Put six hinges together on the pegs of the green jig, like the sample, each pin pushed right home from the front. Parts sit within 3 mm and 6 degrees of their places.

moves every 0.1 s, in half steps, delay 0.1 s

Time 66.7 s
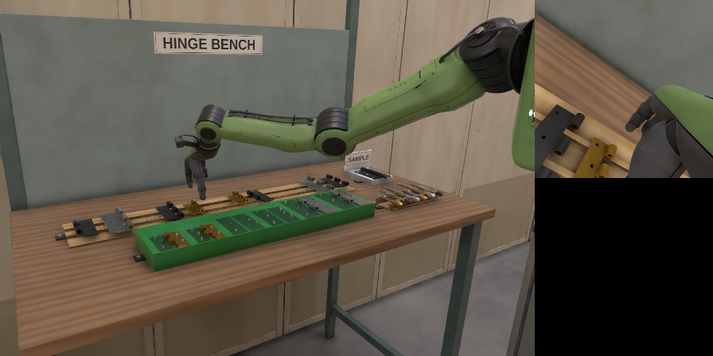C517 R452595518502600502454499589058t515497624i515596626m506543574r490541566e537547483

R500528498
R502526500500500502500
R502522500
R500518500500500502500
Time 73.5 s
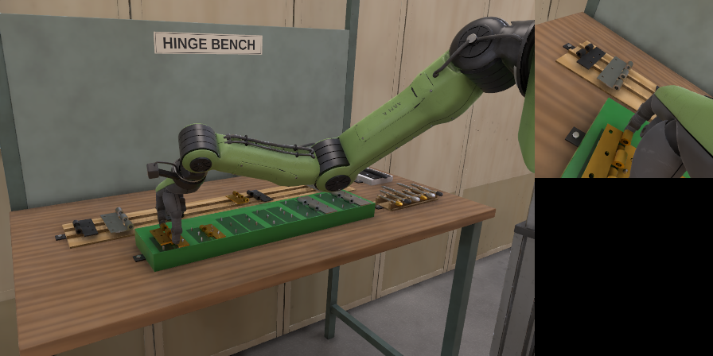C517 R448593452493600497449499586045t514506624i515589626m506544563r490542556e532559461

R500510500
R502510500500500502500
R502510500
R500510500
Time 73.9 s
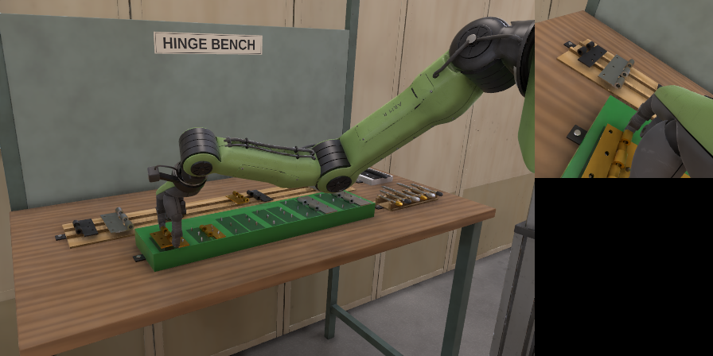C517 R449595452493600497449499586045t514506624i515589626m506544563r490542556e533560461

R500510500498502502500
hold
R500502500500500500500
R500500500
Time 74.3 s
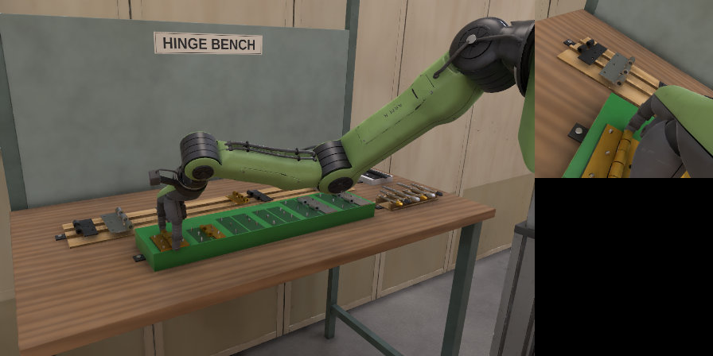C517 R448596452492600496450499586045t514506624i515589626m506544563r490542556e533561461

hold
Rt502522499i502478499r500501500
Rt501507500i501492500r500501500
Rt500499500i500501500r500499500
Rt500498500i500502500r500499500
R500500498t500498500i500503500
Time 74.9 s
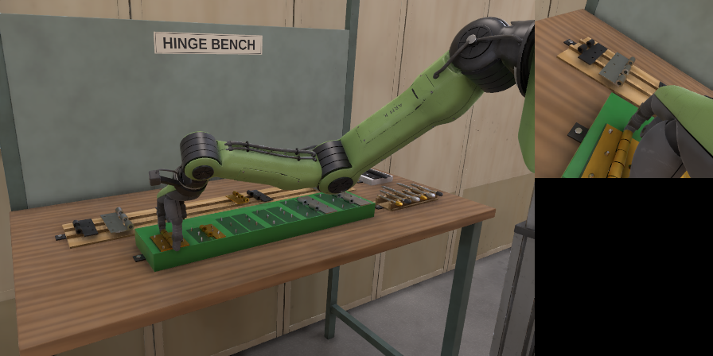C517 R449597452492600496449499586048t514504624i515590626m506544563r490542556e533561461

Rt500497500i500504500
Rt500493500i499507500m500499505r500499504
Rt500494500m500500506r500499506
Ri500501500m500500506r500500507
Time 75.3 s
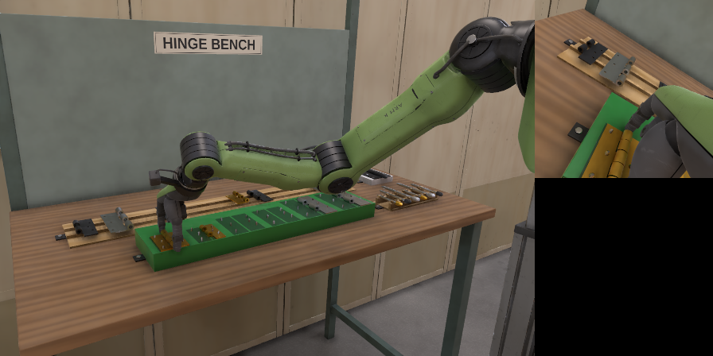C517 R449597452492600496449499586057t514498624i515597626m506544566r490541558e533561461

Rm500500506r500499506
Rr500499504
Rm500500503
Rr500500501
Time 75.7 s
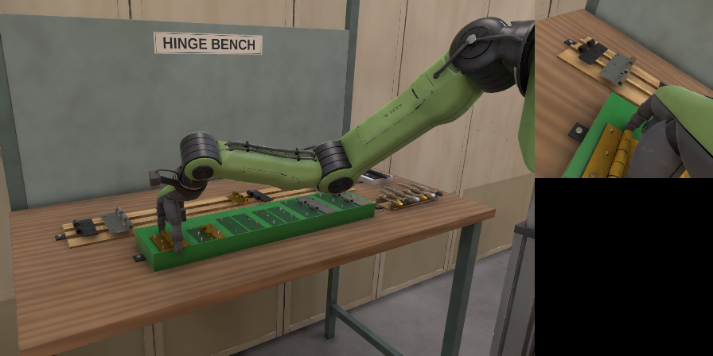C517 R449597452492600496449499586059t514496624i515597626m506544573r490540565e533561461

Rm500500501
hold
R500498500
R502490500
R502478500502500498500t501504500i500497500
R494470501503498496500t501505500i500496500
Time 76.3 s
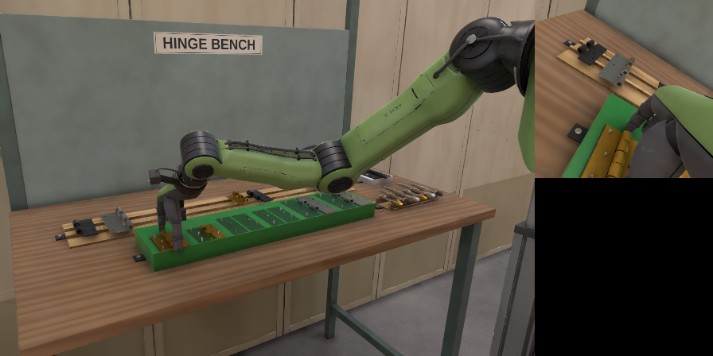C517 R449595452493600497449499586057t515497624i515596626m506544574r490540566e533560461

R481470504502494498500t500505500
R464478515503490496500t500505500i500497500
R450486528505486495500i500497500
R441488536505480493500i500497500
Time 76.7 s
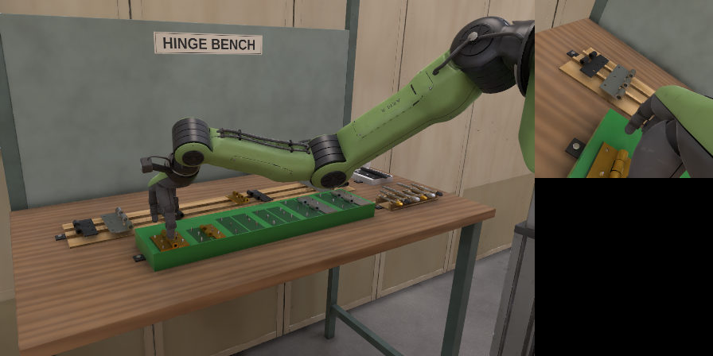C517 R442590455496600499444499583048t515504624i515591626m506544574r490540566e528556459

R438490540505478493500t500509500i500492500m500500499r500500499
R444494541505478495500t500501500i500499500m500500501r500500501
R455498538504480497500t500508500i500493500m500500499r500500499
R475500523t500496500i500503500m500500501r500500501
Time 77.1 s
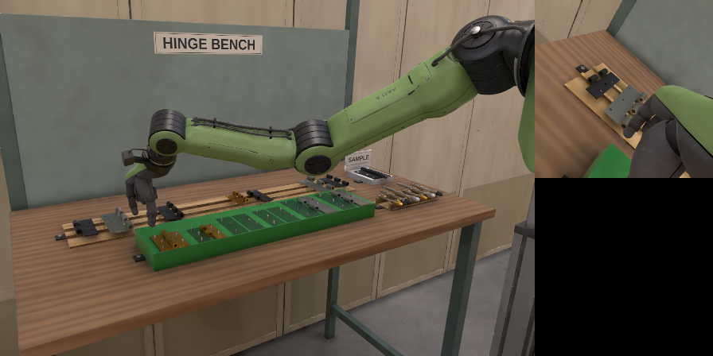C517 R431589463501600502432499573041t515509625i515586626m506544574r490540566e521548456

R491500509502496500500
hold
hold
hold
B506500497
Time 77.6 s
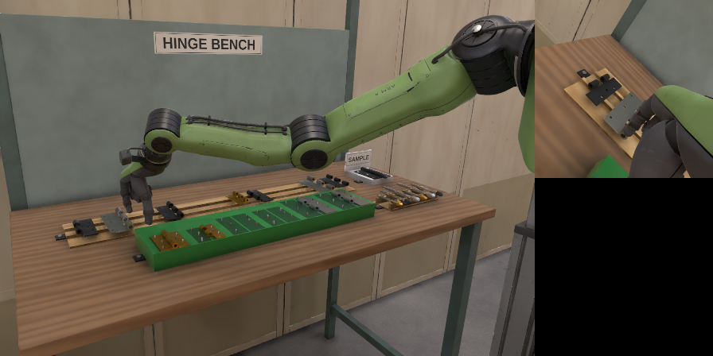C517 R429589464501600502430499572046t515505625i515589626m506544575r490540566e521547456

R500500500500500500500 B517500491
B530500484
B542499477
B552499472
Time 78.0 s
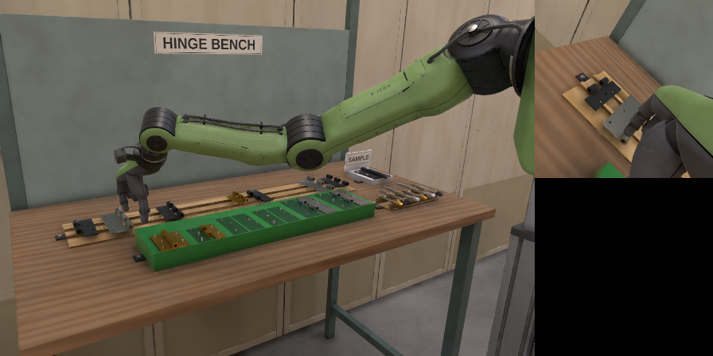C517 R424588465501600502432499573046t515505625i515589626m506544575r490540566e513547454

R498502502 B559498468
B564498467
B567498465
B568498467
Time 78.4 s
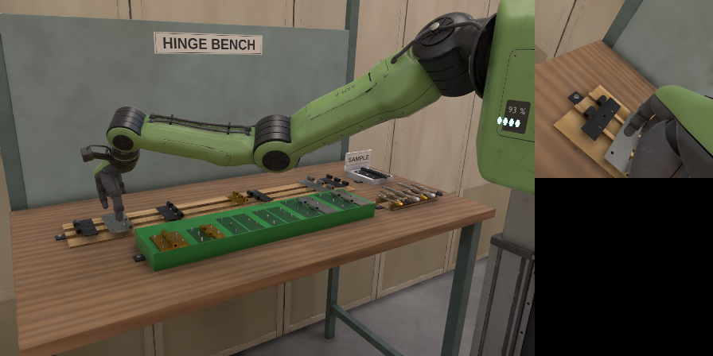C517 R409589471501600502439499579046t515505625i515589626m506544575r490540566e496547451

B565498467
B560498470
B552498473
B542499479
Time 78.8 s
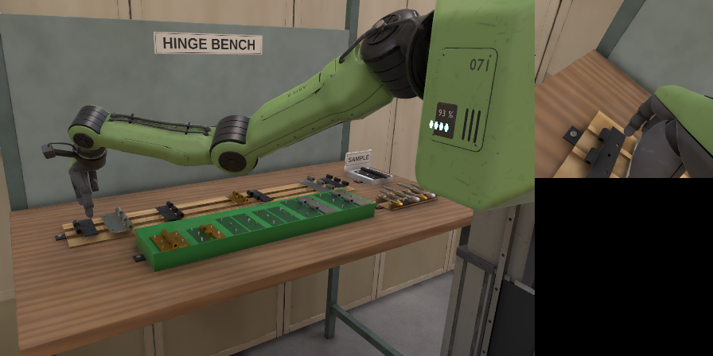C517 R393589477502600502447499585046t515505625i515589626m506544575r490540566e479547450

B532499485
R502496498 B519499492
hold
hold
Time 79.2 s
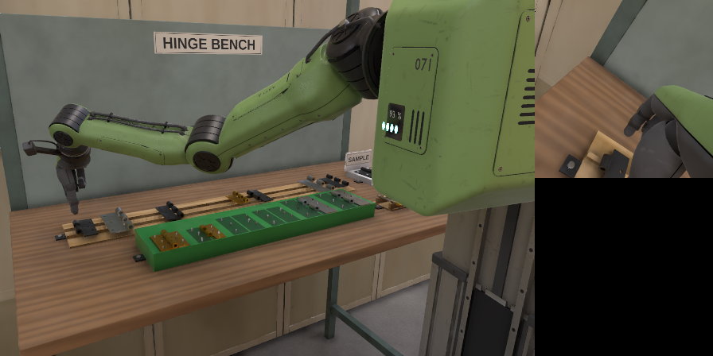C517 R386589480502600502451499587046t515505625i515589626m506544575r490540566e472547449

hold
hold
hold
hold
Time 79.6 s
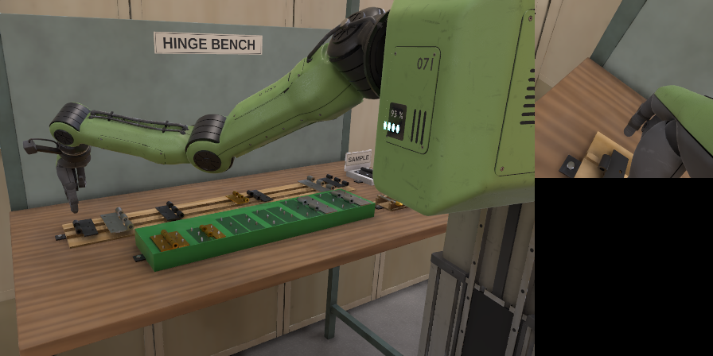C517 R386589480501600502450499587046t515505625i515589626m506544575r490540566e472547449

hold
hold
hold
hold
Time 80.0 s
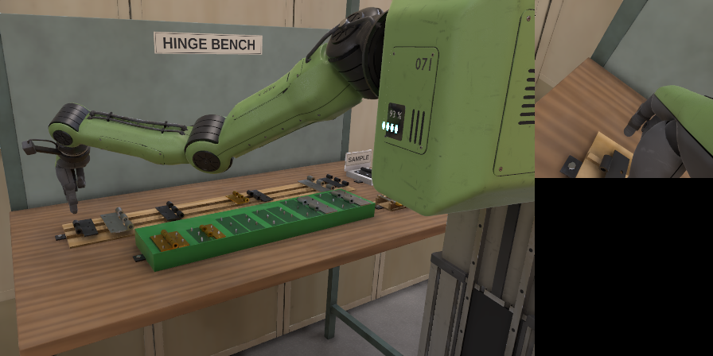C517 R386589480501600502450499587046t515505625i515589626m506544575r490540566e472547449

R502516500 B500500500
R506532503500500498500
R508540501
R506536501
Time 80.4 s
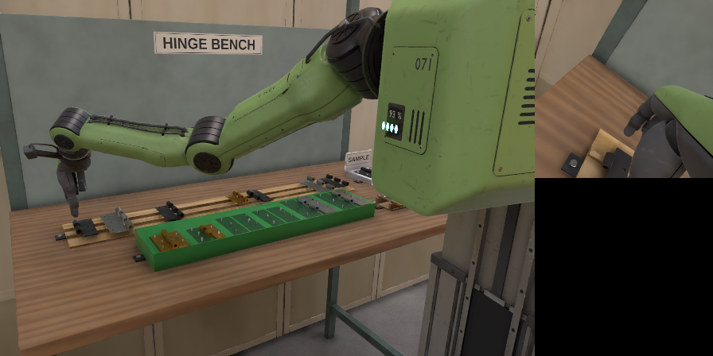C517 R387593480502600502450500587046t515505625i515589626m506544575r490540566e473548449

R504532501500500500500
R502528500
R502526500498500502500
R500524500
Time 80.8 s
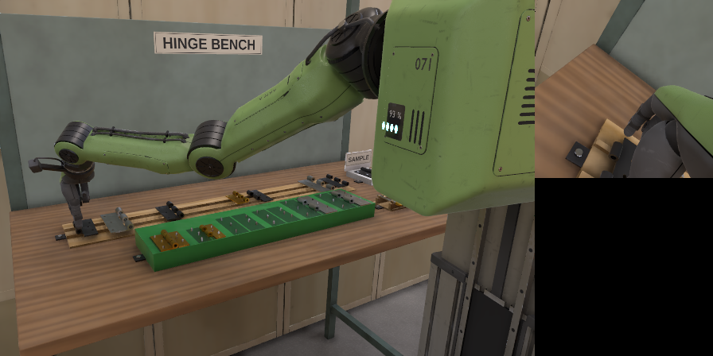C517 R388599481502600501450500587046t515505625i515589626m506544575r490540566e474549448

R500520500
R500516500500498502500
hold
hold
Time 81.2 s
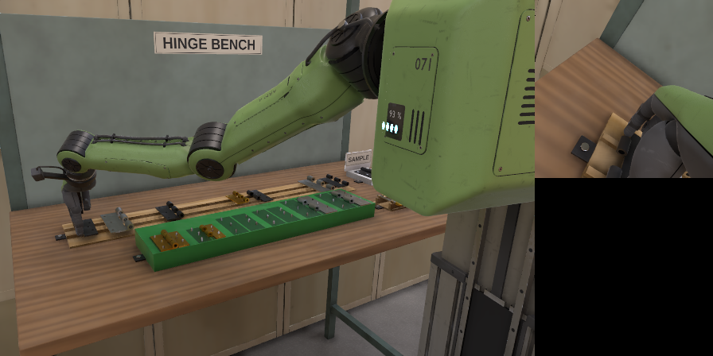C517 R388604481501600501449500586046t515505625i515589626m506544575r490540566e474550448

hold
Rt500508500i500494500
Rt500511500i500490500
Rt500511500i500490500
Rt500498500i500490500
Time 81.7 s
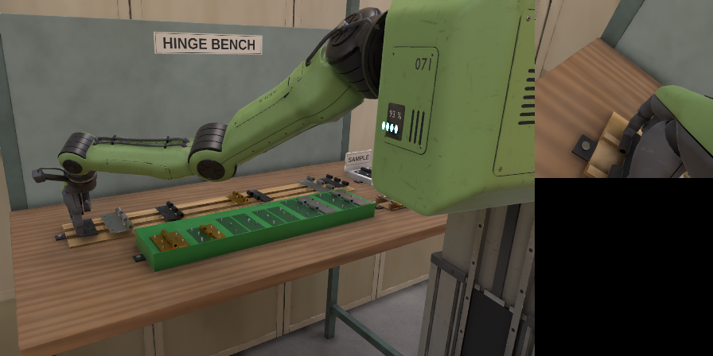C517 R388603481501600501449500586036t515512625i515582626m506544575r490540566e474550448

Rt500510499i501489499m500500498r500500499
Rt502525496i503477496m500500497r500500497
Rt503539490i504469491m500500497
Rt503537491m500500497r500500497
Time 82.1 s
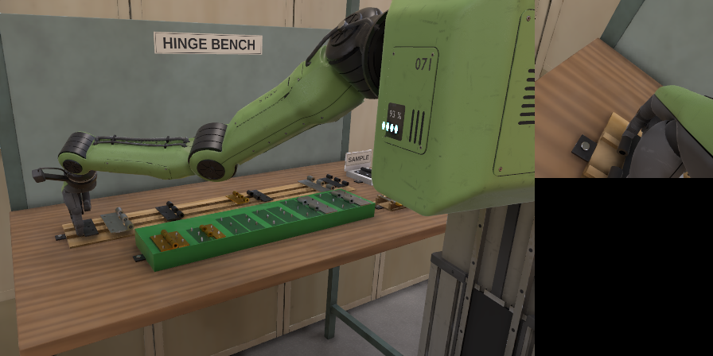C517 R388603481501600501449500586034t515512624i516578626m506544572r490540564e474550448

Rt503539489i503465489m500500497r500500497
Rt503537490m500500497r500500497
Rm500500497r500500497
R500500498
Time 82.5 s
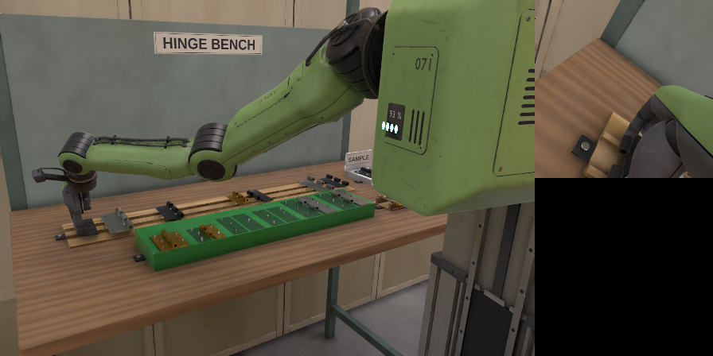C517 R388603481501600501449500586032t515514624i513579625m506544569r490540561e474550448

Rm500500497r500501497
hold
Rm500500497r500501498
R498492500
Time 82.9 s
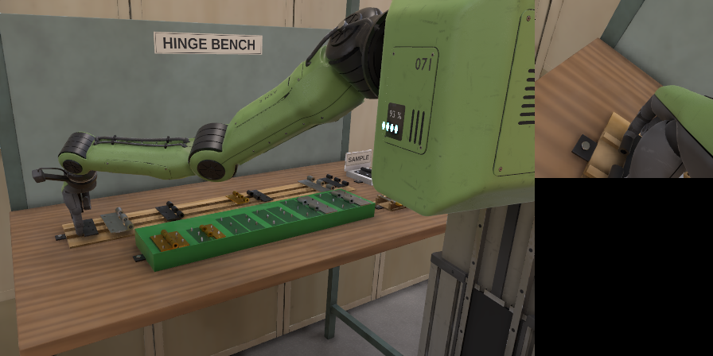C517 R388603481501600501449500586032t515514624i513579625m506544565r490542557e474550448

R498482500500500498500m500501498r500501499
R500470498500502498500
R506464497503504496500
R513458494503506496500
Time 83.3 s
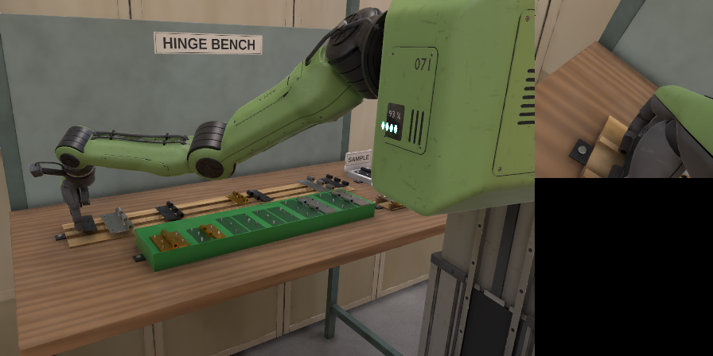C517 R388598480502600501450500587033t515514624i513579625m506545563r490542556e474549449

R522456489503510496500
R531456480501514496500
R540460473501518496500
R549472468501518496500
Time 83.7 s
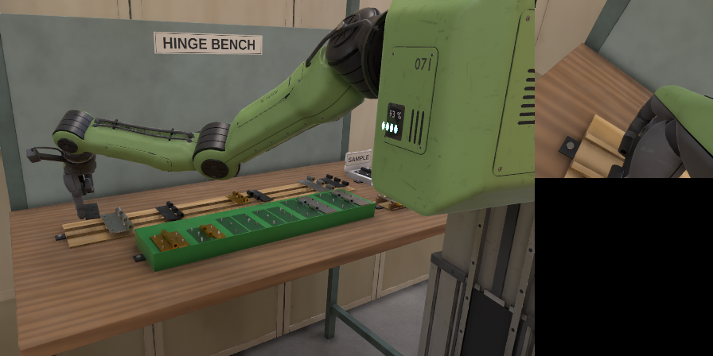C517 R394590477505600502459500591033t515514624i513579625m506545563r490542556e477551451

R555484469503518494500t501537490r500501499
R554496473503516494500
R549502478503516496500
R530504486
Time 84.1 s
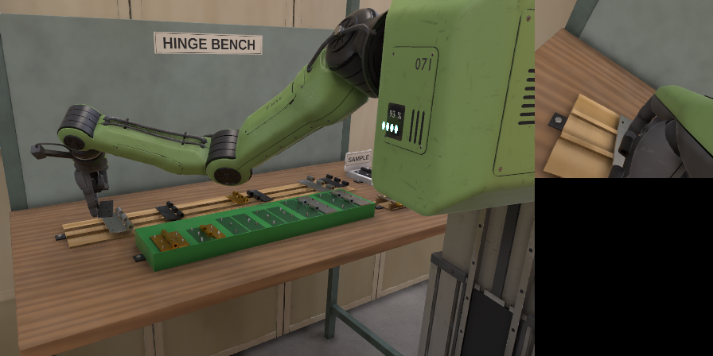C517 R405588471507600503470499595033t514514624i513579625m506545563r490543555e482555453

R511502495500504498500
hold
hold
R500500498
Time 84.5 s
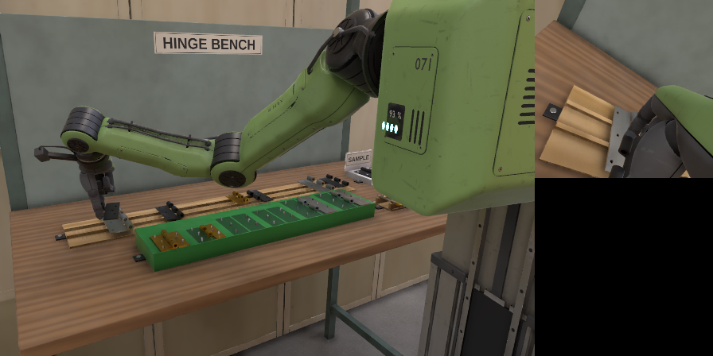C517 R406589471508600503472499596033t514514624i513579625m506545563r490543555e483555453

B495500502
B487500505
B476500508
B466500511
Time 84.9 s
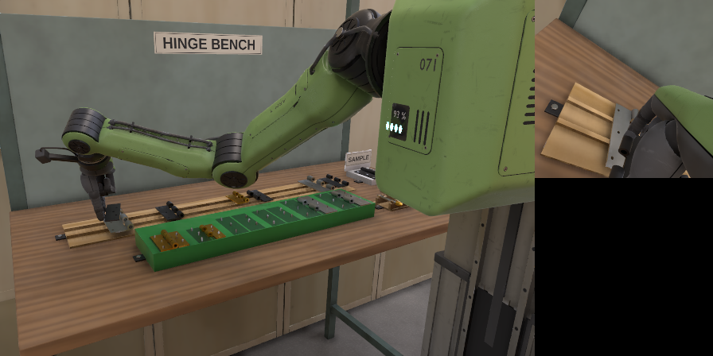C517 R409589470508600503470499595033t514514624i513579625m506545563r490543555e486556454

B458500514
B450499517
B443499520
B437499522
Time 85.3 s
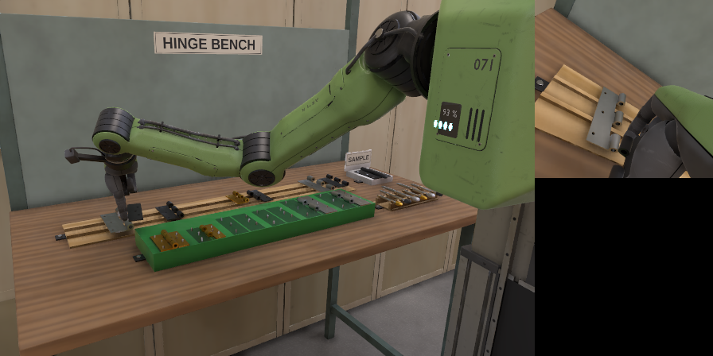C517 R424589469508600504465499594033t514514624i513579625m506545563r490543555e501555457

B433499523
B429498525
B427498526
B428498525
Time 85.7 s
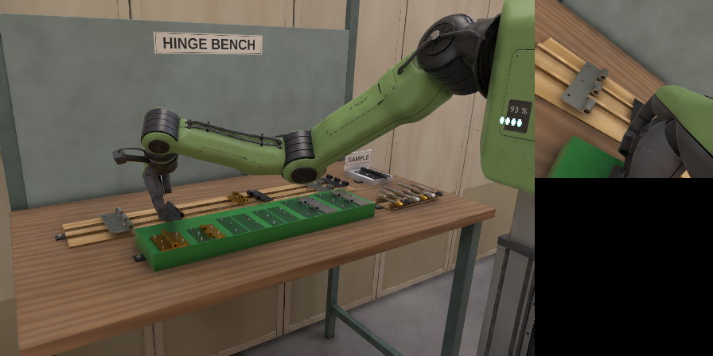C517 R444589470508600504459499591033t514514624i513579625m506545563r490543555e522556463

B429499524
B432499524
B436499523
B442499522
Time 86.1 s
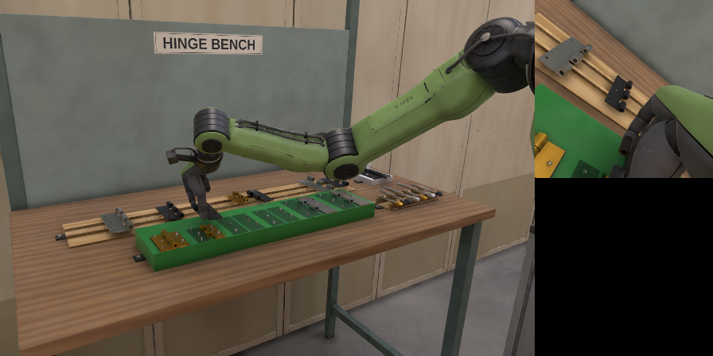C517 R465588472507600505453499588033t514514624i513579625m506545563r490543555e543556470

B448499519
B456499516
B465499512
B474500508
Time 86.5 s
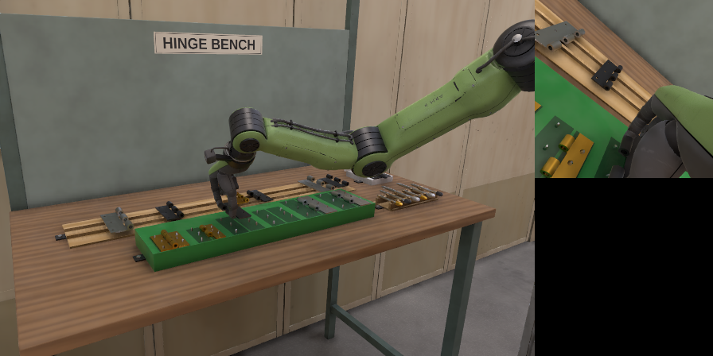C517 R478588474507600505448499586033t514514624i513579625m506545563r490543555e556556476

B484500504
hold
hold
hold
